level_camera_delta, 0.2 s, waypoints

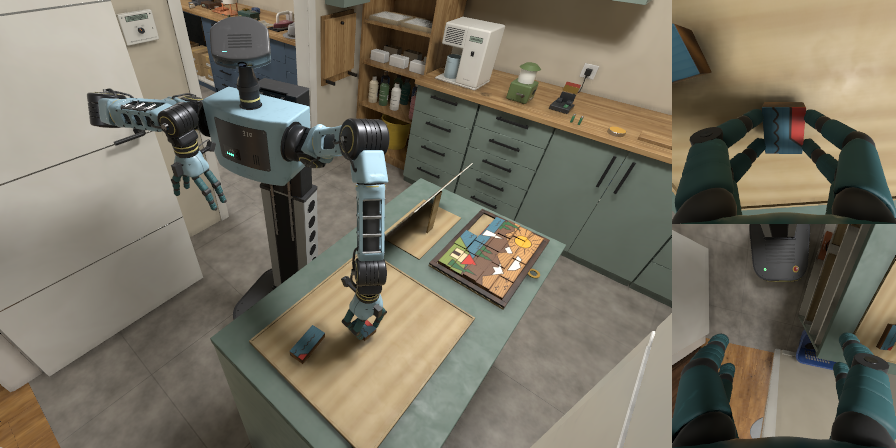R -363 617 813, 0 100 0, 89 0 -46, 112, tips 19 -66 131, 19 66 131, -19 66 131, -19 -66 131. L 92 875 576, 0 100 0, 77 0 64, 40, tips 19 28 131, 19 -28 131, -19 -28 131, -19 28 131. Base. Camera 1787, 1 66 75, 100 -2 0

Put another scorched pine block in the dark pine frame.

R500500501500500500500 L602472554502523497485t500492498i500515496m500515496r500486496 B500500500
